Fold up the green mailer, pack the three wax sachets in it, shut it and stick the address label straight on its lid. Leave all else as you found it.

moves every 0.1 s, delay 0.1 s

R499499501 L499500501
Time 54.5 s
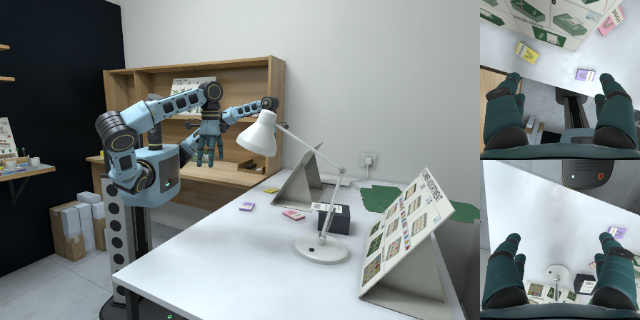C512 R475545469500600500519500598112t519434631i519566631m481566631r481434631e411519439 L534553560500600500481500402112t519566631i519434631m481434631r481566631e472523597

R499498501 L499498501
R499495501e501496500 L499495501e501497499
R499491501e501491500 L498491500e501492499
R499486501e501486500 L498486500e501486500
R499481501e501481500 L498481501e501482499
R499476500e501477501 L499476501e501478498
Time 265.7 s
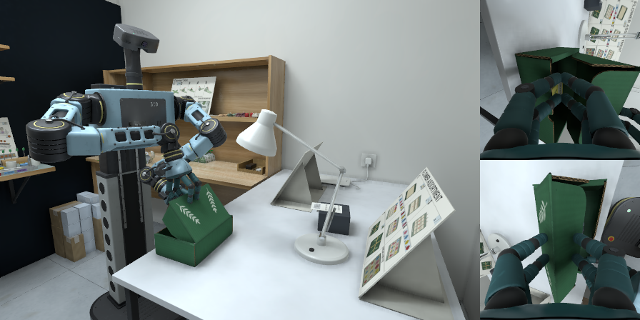C512 R456577455531594484416535542036t519475630i519527630m481527631r481475630e381522416 L455595480580545460540411480000t519507632i519496631m481496631r481508632e473528516

R490524506495500490500t500499500r500499500 Lr500494497
R491523505495500490500t500499500i500501500m500501500r500499500 Lt500495498
R493520504496500490500t500499500m500500499r500499500 Li500501499r500494497
R495518503496500491500t500499500m500501500r500499500
R496515503497500493500t500499500 Lt500496498i500500499m500501499r500495498
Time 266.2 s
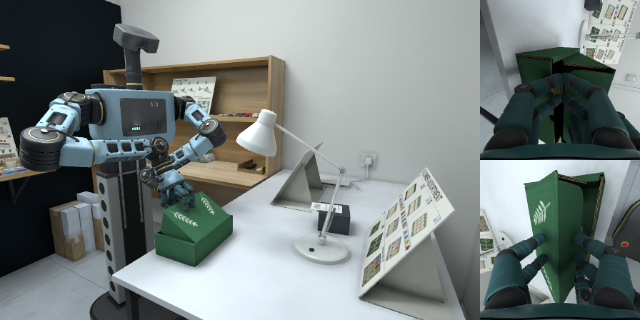C512 R452586457544587478422549539040t519472630i519528630m481528630r481472630e375528416 L455595480580545460540411480000t519508632i519497630m481497630r481509631e473528516

R497512502497500494500 Lt500487494i500512493m500513493r500483491
R498508502 L501502501t500479488i500524483m500525483r500471481
Rt500501500i500499500 Lt500475485i500529478m500530478r500466476
Rm500499500
Rr500502500 Li500529479
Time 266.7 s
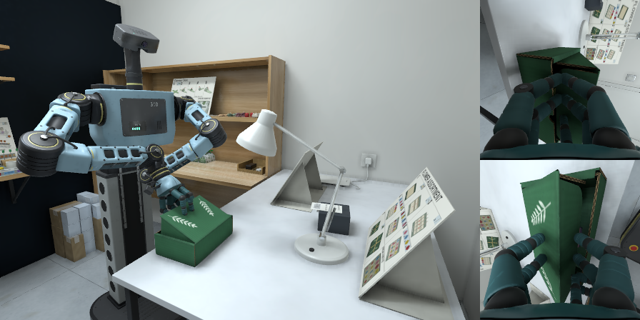C512 R451589457550583475426556537041t519471630i519528630m481529631r481471630e373531416 L455595480580545460540411479000t519506631i519497629m481498629r481507630e473528516

Rt500502500
hold
R500501500502500504500t500499500i500503500m500503500r500499500 Lt500475485i500530479
R497502501504500510500 Lm500530478r500466477
R496502501507500516500t500498500 L499499502
R497501501509500520500 L497495503
R498501501510500522500 L490492507e492490490
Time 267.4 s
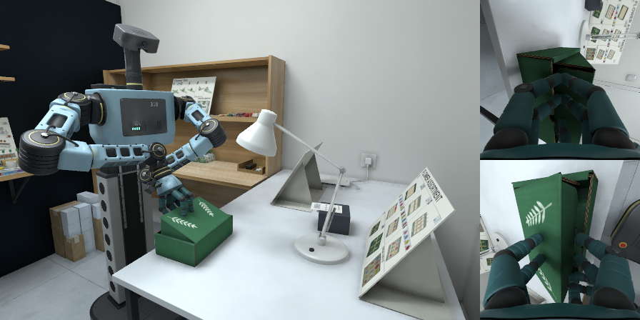C512 R450590457540589479420545540046t519468630i519530630m481531631r481468630e374530416 L454595480580545460540411479000t519506631i519497630m481497629r481507631e473528516

R497501503511500522500t500501500r500503500 L483490515i500531477e481478479
R497503503510500522500 L484488529t500479488i500528481m500526482r500470480e477469475
R496507503510500522500r500504500 L496484545t500494496i500510493m500509494r500488492e484463480
R497511503509500519500t500501500 L516481552t500512500i500487500m500486501r500510499e501463492
R498516502507500514500r500505500 L535479549500498500500t500519500i500479501m500478501r500518500e518465505
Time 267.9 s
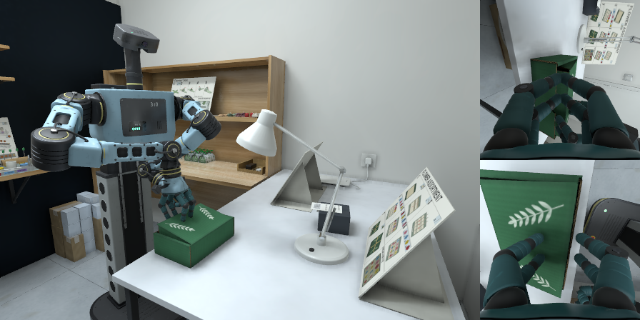C512 R448591458513599493411515544045t519469630i519530630m481531631r481467631e381528417 L450591488579545459540411480000t519506631i519496630m481497630r481507631e467519509

R499516502504500508500 L547479543500497500500t500517501m500480502e528465514
Rr500504500 L552479539501497500500e538466524
R499498501 L555480534501497500500e559482552
R499486502 L557482531501497500500e577501587
R501479498500504501500r500503500 L561485525500497500500e575508612
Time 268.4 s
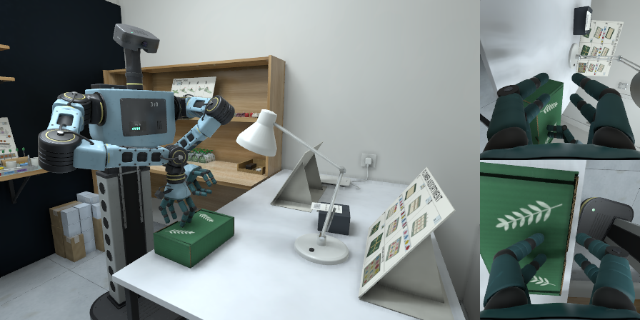C512 R447595458501600500410501545045t519469630i519530630m481531631r481471631e383529419 L471582506580546461541411480033t519525631i519476631m481476631r481524631e480505516

R502481493500512501500t500499500r500498500 L564488519e557502618
R503487488500519500500i500501500m500501500r500497500 L565491510499498499500e535494605
R502493485500523500500 L565495501e517490587
R502494483500524500500t500499501i500501501 L566497494499498499500e507493574
R502495483500524500500i500501501r500498501 L566499492e501500564
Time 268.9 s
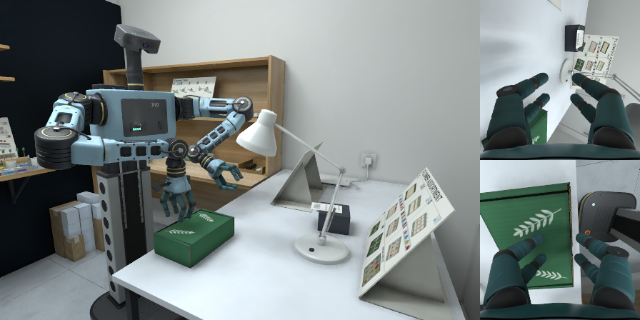C512 R449589455500600500422500563046t519469630i519531630m481532631r481469631e382527418 L498578510581547464543412481034t519525631i519475631m481476631r481525631e503505559

R503495484500524500500r500499500e497500499 L567500491500499500500e496507556
R503495484500524500500r500499500e497497498 L567500492500499500500e494512547
R503495484500524500500 L567500492e492516537
R503495484499524500500 L567500492500499499500e494515527
R503495483499524500500 L568499492500499499500e495515517
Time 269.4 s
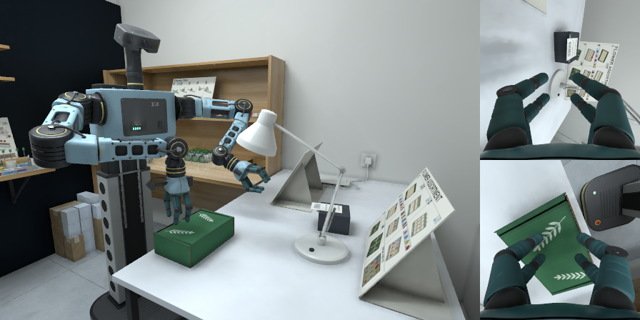C512 R450587448500600500449500586048t519468631i519532631m481532631r481468631e380526417 L526579506582547467543412482034t519525631i519475631m481475631r481525631e502507581

R503495483500524500500 L568499492500499500500e498510505
R503494483500524499500 L567499491499499500500
R502495484500524499500 L566499491499499500500
R502495484500524500500 L554499493
R502495484500524500500 L533498495
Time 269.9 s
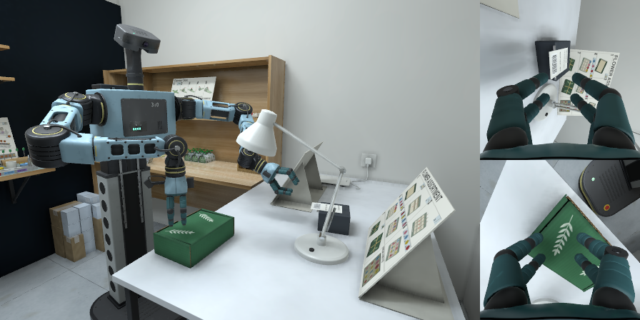C512 R452585440500600500482500598048t519468631i519532631m481532631r481468631e379526416 L555579501583547468543412483034t519525631i519475631m481475631r481525631e502511583

R502495484500524500500
R502494484500524500500
R502494484500524500500
R503494484499524500500
R503495483499524499500
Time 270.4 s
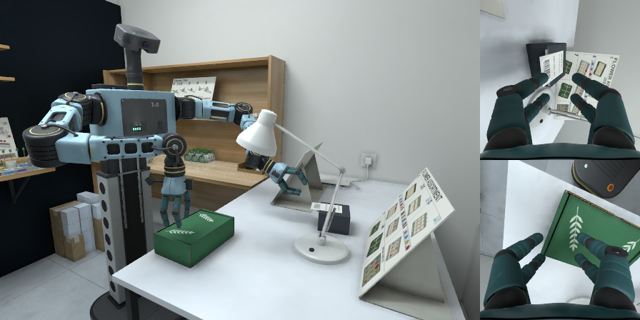C512 R453583434500600500517500599048t519468631i519532631m481532631r481468631e378525416 L561579500583547468544412483034t519525631i519475631m481475631r481525631e502511581

R503495483499524499500
R502496486500520500500
R501497492500512500500
hold
R499499500
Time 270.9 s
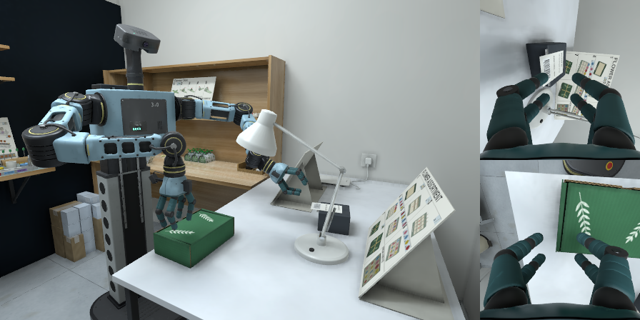C512 R454581428500600500544500590048t519468631i519532631m481532631r481468631e379525416 L561579500582547468544412483034t519525631i519475631m481475631r481525631e502511581

hold
hold
L503515499498499494500
L507530497496499488500
L509542495494499484500
L510544493494500483500
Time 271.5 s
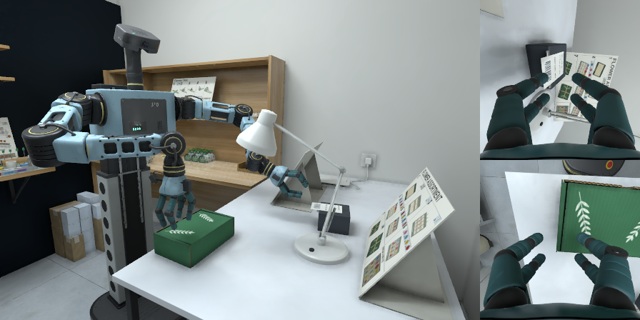C512 R454581428500600499544501590048t519468631i519532631m481532631r481468631e378525416 L562581500584544468541410484034t519525631i519475631m481475631r481525631e502515578

L514536492495500487500
L519525491
L519513492
L516505494
L510501497
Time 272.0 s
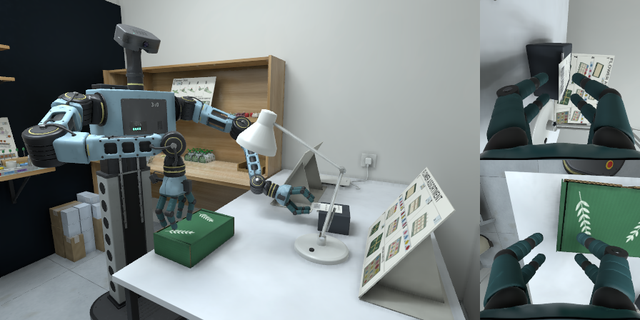C512 R454581428500600499544501590048t519468631i519532631m481532631r481468631e378525416 L569597496591525466524403491034t519525631i519475631m481475631r481525631e499528566

hold
hold
Lt500495500i500504500m500505500r500495500
hold
Lt500495500i500504500m500505500
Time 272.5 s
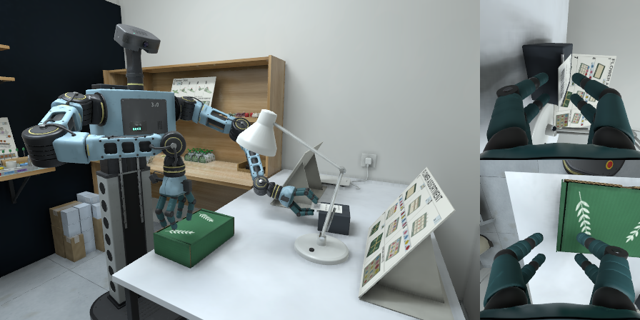C512 R454581428500600499544501590048t519468631i519532631m481532631r481468631e378525416 L572597495591525466524403491032t519524631i519476631m481476631r481524631e499529564

Lt500495500i500504500m500505500r500495500
Lt500495500i500504500m500505500r500495500
Lt500495500i500504500m500505500
Lt500495500i500504500m500505500r500495500
Lt500495500i500504500m500505500r500495500
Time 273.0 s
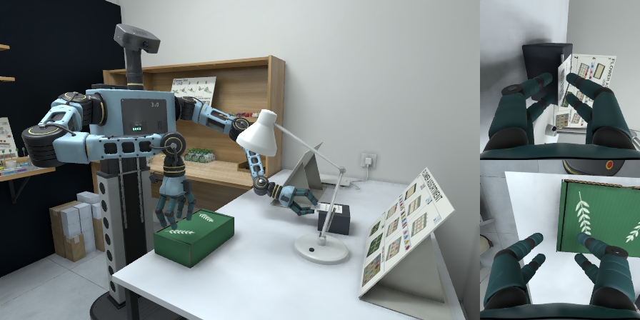C512 R454581428500600500544501590048t519468631i519532631m481532631r481468631e378525416 L572597495591525466524403491019t519516631i519481631m481483631r481517631e499529564

Lt500495500i500504500m500505500
Lt500495500i500504500m500505500r500495500
Lt500495500i500504500m500505500r500495500
Lt500495500i500504500m500505500
Lt500499500i500499500m500505500r500495500
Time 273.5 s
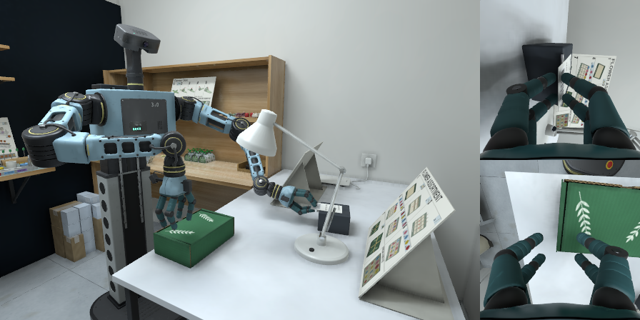C512 R454581428500600500544501590048t519468631i519532631m481532631r481468631e378525416 L572597495591525466524403491005t519508631i519487631m481491631r481510631e499529564

Lr500495500
Lt500496498i500504499m500505498r500496498
Lt500489495i500513495m500513493r500489494
Lt500485492i500521490m500521488r500481489
Lt500485492i500519490m500523486r500480488
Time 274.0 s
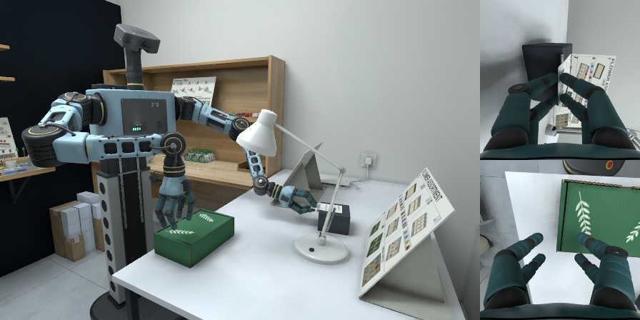C512 R454581428500600500544501590048t519468631i519532631m481532631r481468631e378525416 L572597495591525466524403491001t519507631i519489630m481493632r481508631e499529564

Li500517491m500521487
Lt500486493
hold
hold
L498495501501500502500e502493500
L497489501501500503500
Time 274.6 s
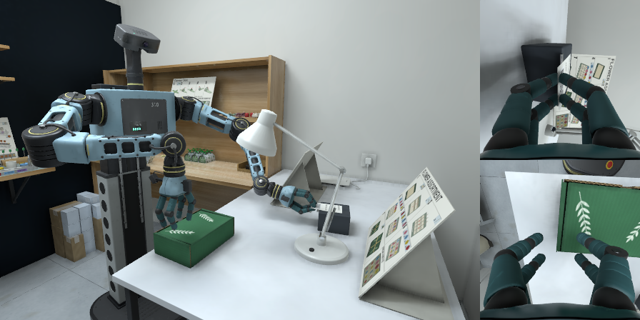C512 R454581428500600500544501590048t519468631i519532631m481532631r481468631e378525416 L572597495591525466524403491000t519505630i519493629m481495631r481506630e499529564

L496484501501500504500
L496480502501500505500
L492471503502500506500
L489460504503500508500
L486452505503500509500
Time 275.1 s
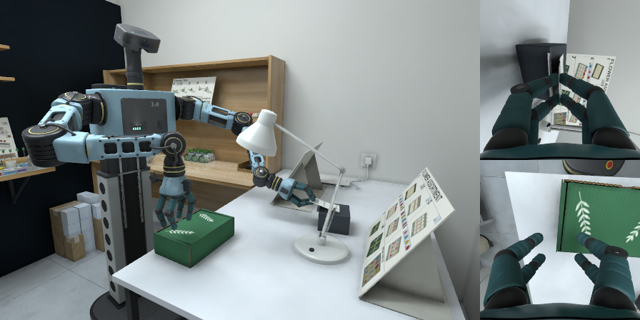C512 R454581428500600500544501590048t519468631i519532631m481532631r481468631e378525416 L571589496589532467530405489000t519504630i519493629m481495630r481506630e501523568

L482451504503500509500
L467463503502501507500e501473522
Re500497499 L450478501502502504500
L438490501501503502500
L433495500501503501500
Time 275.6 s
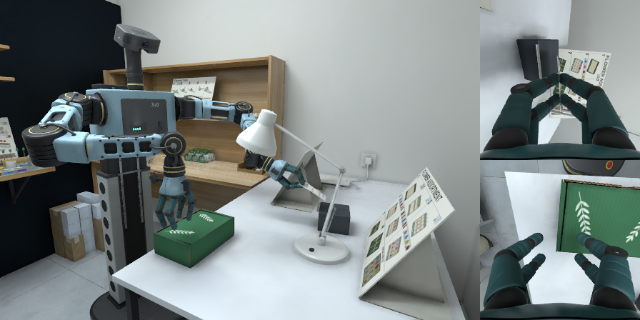C512 R454581428500600500544500590048t519468631i519532631m481532631r481468631e378525416 L560575498585542468540409485000t519504630i519493629m481495630r481506630e503510579

L432497501500503501500
L432497500500503501500
L432497500500503501500
L431497500501502501500
L431497500501502501500
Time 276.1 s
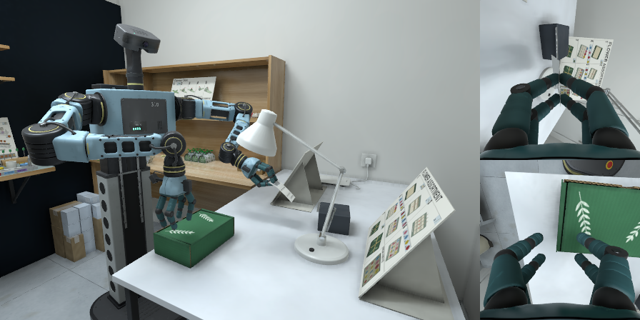C512 R454581428500600500544501590048t519468631i519532631m481532631r481468631e379524415 L529573498582544464541410482000t519504630i519493629m481495630r481506630e502511583

L431497499501502501500
L431497498500503501500e503511471
L432498495500503501500
L433499488500503501500t500488494
L436500479501502501500
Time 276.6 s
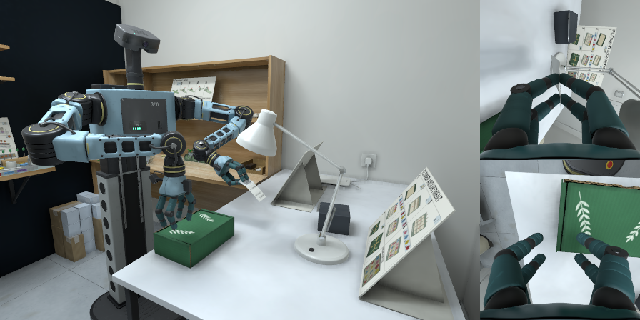C512 R454581428500600499544501590048t519468631i519532631m481532631r481468631e379524415 L501572498580546461541411480000t518504630i519493629m481495630r481506630e503515574

L441501469501502501500
L446502460500502501500
L453504452500503502500
L458505447500503502500
L462505444500503502500
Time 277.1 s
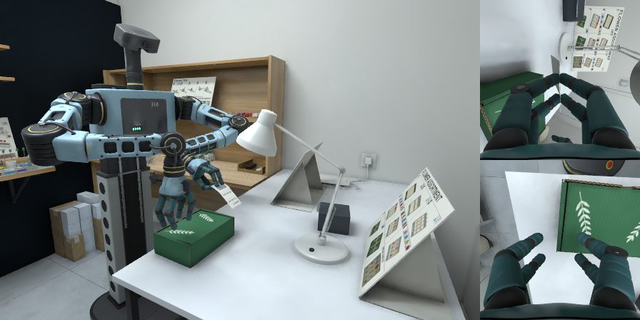C512 R454581428500600500544501590048t519468631i519532631m481532631r481468631e379524415 L478573483578548459542412477000t518505630i519493629m481495630r481506630e497526548

L463505443500503501500
L464505443500504501500
L467505446500504501500
L477503462
L487501480
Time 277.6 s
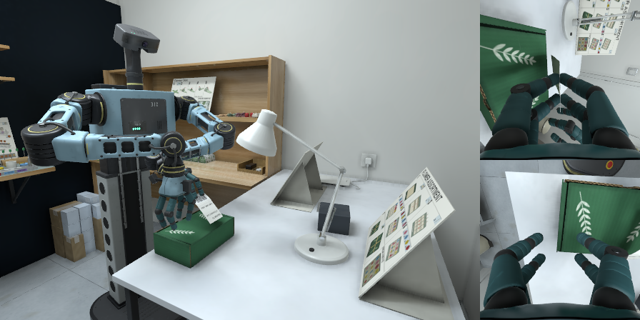C512 R454581428500600500544500590048t519468631i519532631m481532631r481468631e379524415 L464575462576549458542413475000t518505630i519493629m481495630r481506630e483532527

hold
hold
hold
Li500517490m500520489r500480489
hold
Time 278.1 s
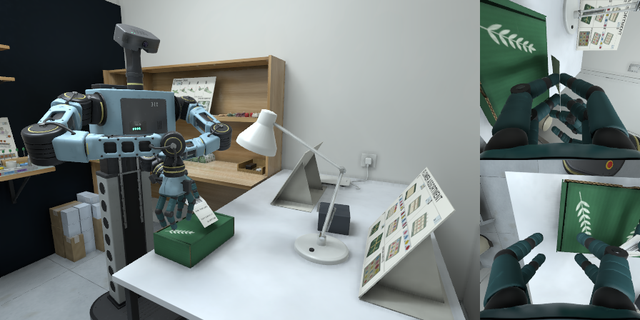C512 R454581428500600500544500590048t519468631i519532631m481532631r481468631e379524415 L460576456575550456543413475000t518505630i519494629m481495630r481506630e479532524

hold
L501500502e502497500
Le502497500
hold
hold
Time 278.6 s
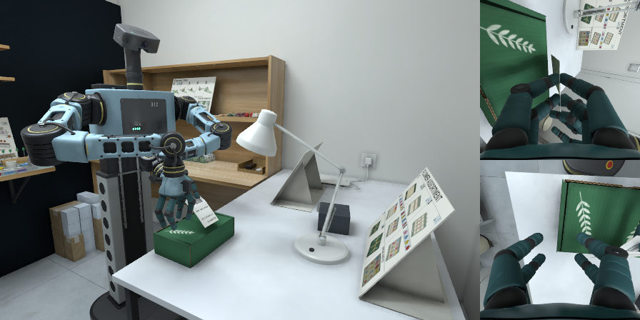C512 R454581428500600500544500590048t519468631i519532631m481532631r481468631e379524415 L460576456575549456542413475000t518505630i519494629m481495630r481506630e480532524

R508501509500502500500t500501500i500499500m500499501r500501500 L499506502
R516502517500503500500t500505499i500493499m500494499r500506499 L498513502
R523504524500503500500t500501500i500499500m500500501r500501500 L495516504
R525505526500503500500t500504499i500494499m500494499r500506499 L493516506
R525506527500503499500t500499500i500501500m500501500r500499500 L490515507
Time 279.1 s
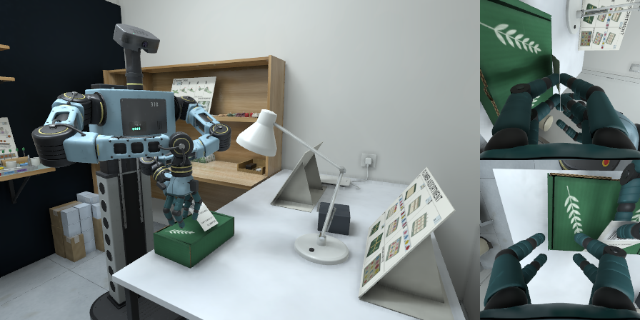C512 R459582432500600500547500589042t519471631i519529631m481529631r481471631e383525417 L460580457575549456542413475000t518505630i519494629m481495630r481506630e479533524

R524507527500503499500m500501500 L489516507500500501500
R522509527500503499500r500498501 L489517507
R521512527500503499500 L490519506501500502500
R519515527500503500500 L492520506501500503500
R517517525500503500500 L493519505502500503500
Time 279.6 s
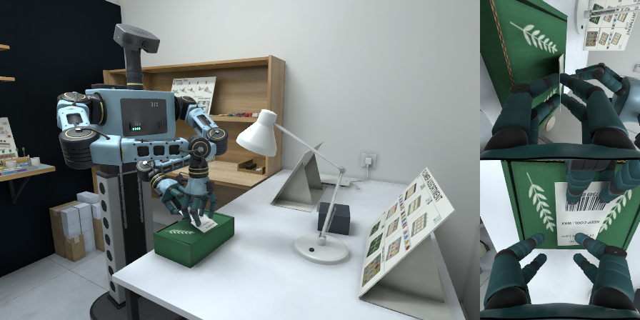C512 R470586443500600500550500586043t519470631i519529631m481530631r481470631e395528424 L456587459575551457544414474000t518505630i519494629m481495630r481506630e476537524

R512519518 L495513504
R506520510
R501518504
R499515501
R499509501
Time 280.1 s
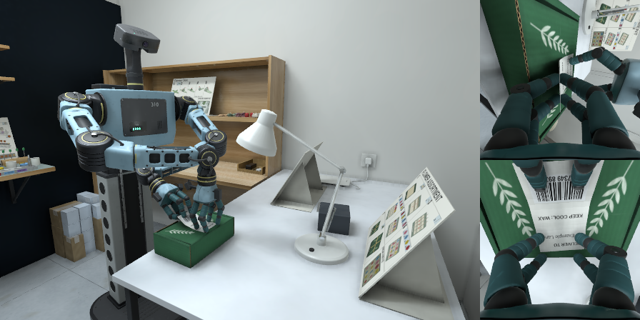C512 R474594448499600500552500585043t519470631i519529631m481530631r481470631e400531430 L454592461573553457545415473000t518505630i519494629m481495630r481506630e474540524

Lt500491496i500513493m500515492r500485492
L501499500t500497499i500505498m500505498r500495498
Ri500501500 L502499499t500501500i500499500m500499500r500501500
Rm500501501 L502498499t500503500i500497500m500497500r500503500
L502497499t500505500i500495500m500495500r500505500
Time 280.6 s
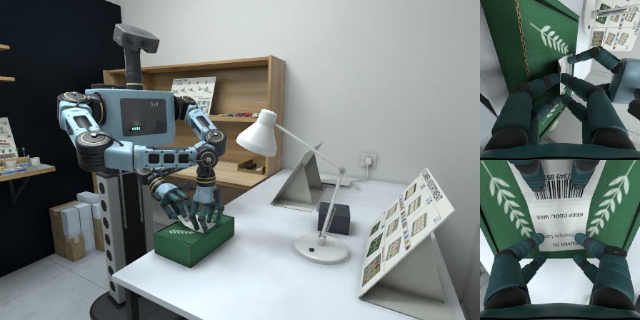C512 R474595449501600499553500585043t519470631i519529631m481529631r481470631e400532430 L454591461573553457545415473000t518506631i519493629m481495630r481507630e474540524

L502497499t500514500i500485501m500485500r500513500
L502497499m500483500r500511500
L502497500t500508500i500493501m500484500
Rm500502501 Li500499501m500489500r500503501
L501498500i500501501
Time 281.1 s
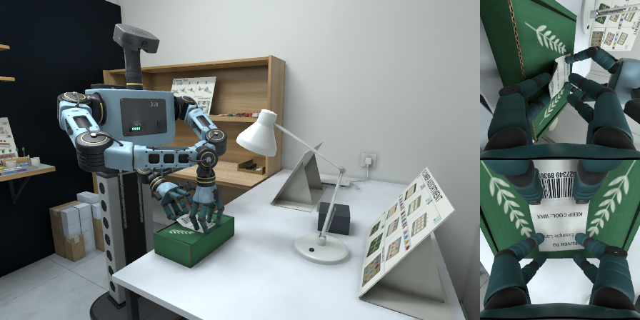C512 R474595449501600499553500585044t519470631i519530631m481529631r481469631e400532430 L455590460573553457545415473024t518520631i519479630m481477631r481519630e475539524

Rr500501501 Lm500497500
Rt500501501 Lm500499500
Lm500501500
Rm500502502 Lm500502501
Lm500504501
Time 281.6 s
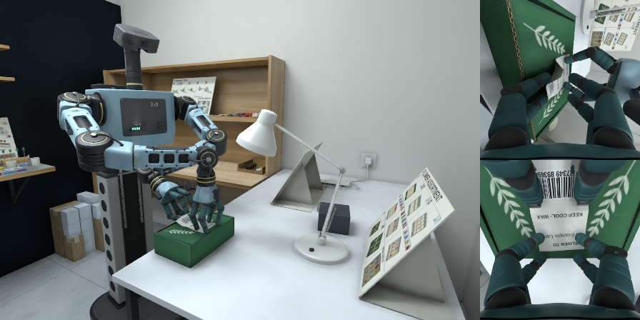C512 R474594449500600499553500585044t519470631i519530631m481529631r481470631e400532430 L455590460573553457545415473024t518520631i519479631m481474631r481520631e475539524

Rm500503501r500501500 Lm500504501
Rt499500500m500503501r500502500 Lm500504500
L501500500i500501500m500503500
Rm500503501
Lm500502500
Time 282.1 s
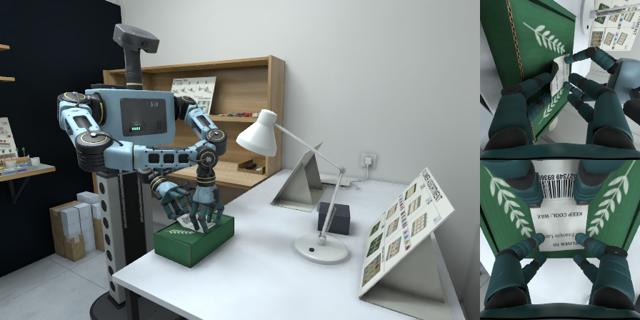C512 R474594449501600500553500585044t518470631i519530631m481529631r481470631e400532430 L455590460573553457545415473023t518520631i519480631m481479631r481520631e475539524

hold
hold
Rm500504501 L498500501
Rt500500499 L496499502
L492499504
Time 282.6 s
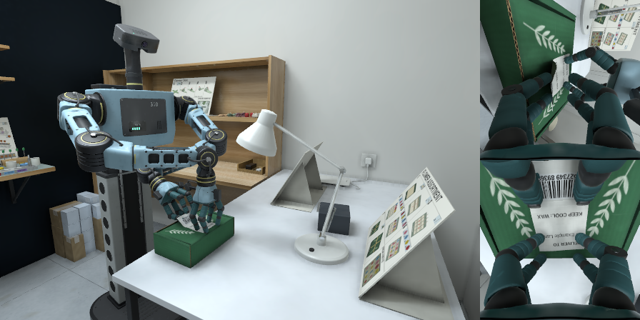C512 R474594449501600500553500585044t518470631i519530631m481529631r481470631e400532430 L455590460573553457545415473023t518520631i519480631m481481631r481520631e475539524

L489499506
L483497509m500500499
L483495514500500501500t500506500i500494499m500494499r500505499
L492491525501500503500t500518500i500482500m500480499r500517500
L505488536503500506500t500522500i500477500m500471498r500522500
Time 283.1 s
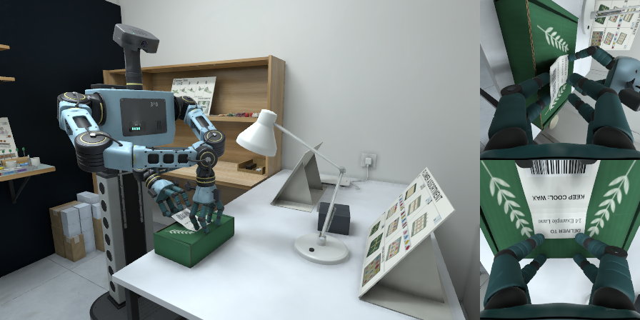C512 R474594449501600500553500585044t518470630i519530631m481530631r481470631e400532430 L449588464573553457546415473029t518523631i519478631m481478631r481522631e473540524

L517487543505500509500i500482500m500471498
R500504501 L526487544506500510500m500478497
R500493500 L533489542506499510500m500486498
R497480502500500501500m500503500 L539490538506499509500m500494499
R486466508 L542491536506499509500m500499500
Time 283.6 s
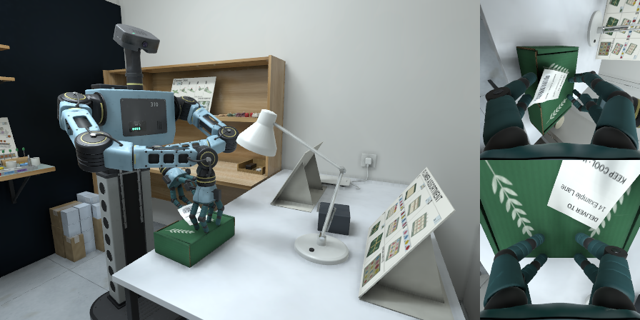C512 R474594449501600500553500585044t518470630i519530631m481531632r481471631e400532430 L456584479566564460555423467068t518542631i519458631m481446629r481542631e486537536

R472460517m500499500r500499500e485487482 L542490535506499509500m500504501e532472557
R461472523m500497500 L541490535506499509500m500506502e527469560
R459489523 L541491534505499510500m500508502
R470509517 L542491533505499510500m500508502
R483521509 L541492531505500509500m500508501
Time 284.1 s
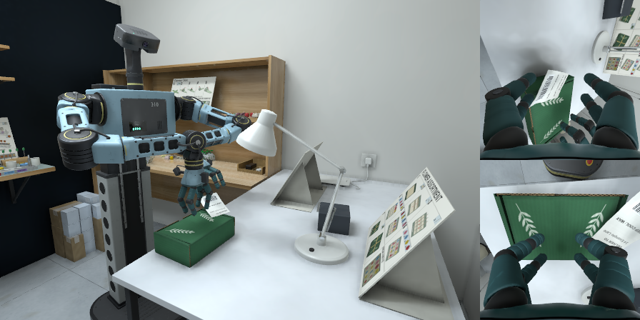C512 R464583455501600499553500585044t518470630i519530631m481531632r481471631e393529424 L474581493556576467565435461069t518543631i519457631m481449630r481542631e500526561

R493528504 L529494522504500506500m500507501
R497529501 Lm500506500
R498525501 Lm500504500
R499520499
R499512500
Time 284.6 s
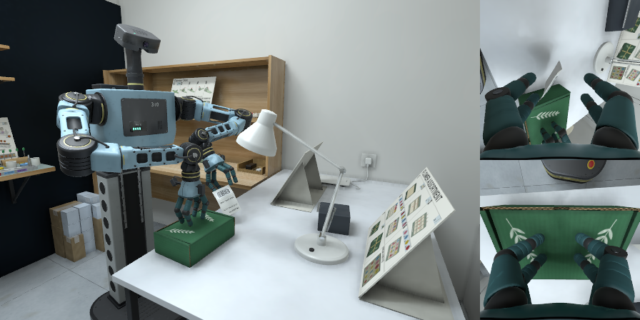C512 R460594457500600500553500585044t518470630i519530631m481530632r481470631e391533425 L485579501550582471570442458069t518543631i519457631m481459631r481542631e502519578

R499504500
R498494500 Lm500499500
R497484497t501494501i500506501m500507500r500493500 L500500500
R489475485t501487501i500513501m500515500r500486500
R478471471i500512500m500513499 Lm500499500
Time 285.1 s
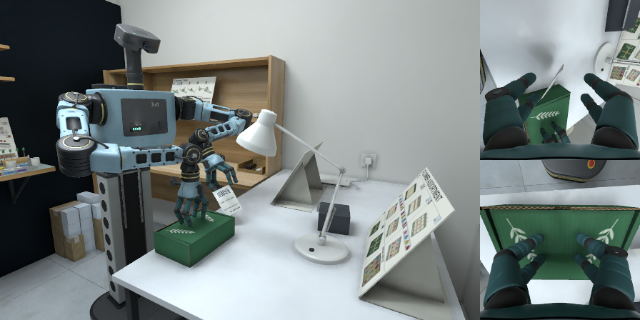C512 R460592457500600500552500585049t518467631i519532631m481533631r481467631e390533424 L485579501550582471570442458069t518543631i519457631m481459631r481542631e502519578

R471471460m500508500r500492500 Lm500498500
R468471455
R468472454
R467472454
R467472454e461480485
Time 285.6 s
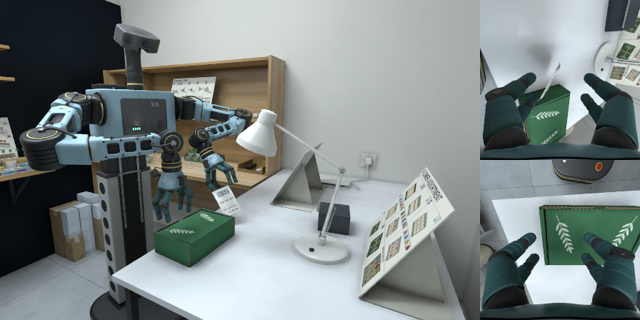C512 R449582442501600500552500585069t519457631i519542631m481543631r481457631e377527416 L485579501550582471570442458069t518543631i519457631m481457631r481542631e502519578

R469473456e464479488
R478481469
R487490484
R495496495
hold
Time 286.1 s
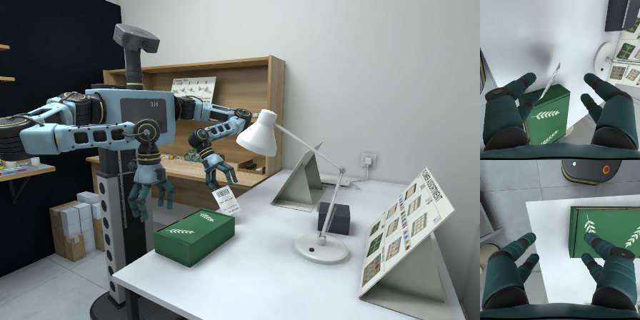C512 R438572427501600500552500585069t519457631i519543631m481543631r481457631e363521412 L485579501550582471570442458069t518543631i519457631m481457631r481542631e502519578

hold
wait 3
L498499501
hold
hold
hold
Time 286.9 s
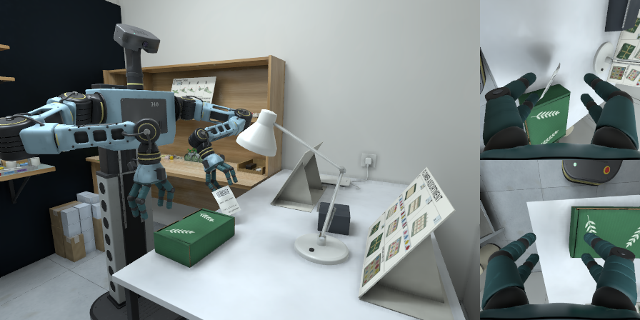C512 R438572427500600500553500585069t519457631i519543631m481543631r481457631e363520412 L485579501550582471570442458069t518543631i519457631m481457631r481542631e502519578

R501501502501493497500t500505500i500494500m500495500r500505500 L498487499498497500500
R504502503501485495500t500511500i500488500m500489500r500512500 L496474496495494500500
R505502504502479493500t500511500i500488500m500489500 L493466490493491500500
R505502504502477492500t500510500i500490500m500489500r500511500 L491467485493490500500
R505502504502477492500t500506499i500490499m500490499r500509499 L487476477493490500500
